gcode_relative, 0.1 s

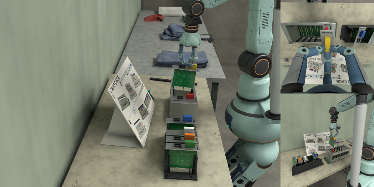R 299 123 1161, 0 1 -100, 50 87 1, 5, tips 0 -12 143, 10 8 143, -5 4 142. Base. Camera 408 1546 1668, 7 -90 -42, -100 -8 1

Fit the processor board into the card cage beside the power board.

G91 G1 X-1.3 Y-11.2 Z-9.0 A0.0 B0.0 C0.0 S45.2
